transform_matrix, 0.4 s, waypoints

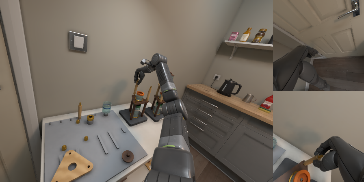R 380 -771 276, 8 -4 -100, 86 -50 9, 11, tips 15 32 125, 21 58 127, 4 58 127, -10 41 66, -22 39 60. L 568 79 383, 0 0 -100, -100 0 0, 96, tips 15 12 123, 21 -106 124, 4 -106 125, -13 -107 122, -28 -104 102. Base. Head -68 17. Camera 161 -90 498, 27 -89 -37, -90 -37 23
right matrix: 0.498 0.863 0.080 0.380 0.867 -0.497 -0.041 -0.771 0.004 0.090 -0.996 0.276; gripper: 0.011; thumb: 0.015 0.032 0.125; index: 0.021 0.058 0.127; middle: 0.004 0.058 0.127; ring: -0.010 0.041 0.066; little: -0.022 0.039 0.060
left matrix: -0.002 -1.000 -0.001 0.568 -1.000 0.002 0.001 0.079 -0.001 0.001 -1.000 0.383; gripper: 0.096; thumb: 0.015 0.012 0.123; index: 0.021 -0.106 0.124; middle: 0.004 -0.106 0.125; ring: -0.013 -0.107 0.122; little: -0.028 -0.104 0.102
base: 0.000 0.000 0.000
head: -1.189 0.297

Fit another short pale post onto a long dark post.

right matrix: 0.498 0.863 0.080 0.380 0.867 -0.496 -0.041 -0.771 0.004 0.090 -0.996 0.276; gripper: 0.023; thumb: 0.015 0.027 0.125; index: 0.021 0.065 0.126; middle: 0.004 0.064 0.127; little: -0.021 0.040 0.059
left matrix: -0.001 -1.000 -0.002 0.568 -1.000 0.001 0.001 0.079 -0.001 0.002 -1.000 0.383
head: -1.186 0.298
